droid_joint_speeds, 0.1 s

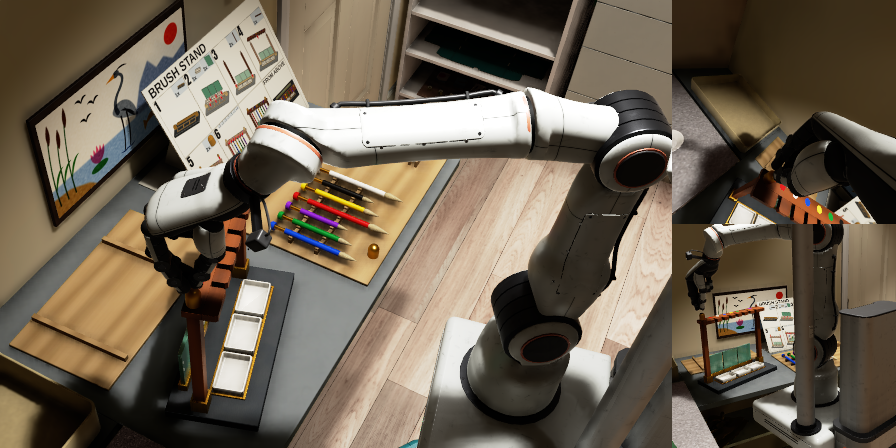R joints -20 -11 106 -26 57 2, 552 164 1258, 0 -1 -100, 99 11 0, 0, tips 21 60 176, 33 73 178, 9 73 177, -14 58 87, -31 56 79. Torso joints 576. Base. Camera 221 838 2159, 13 -67 -73, -96 -26 7

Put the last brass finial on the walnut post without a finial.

[0.08, -0.03, -0.15, -0.17, 0.43, 0.23, 0.86, 0.001, -0.079, 0.008, 0.002, 0.037, -0.001, 0.000, 0.027, -0.011, 0.000, -0.021, 0.021, 0.000, 0.000, 0.000, 0.000, 0.000, 0.000, 0.00]
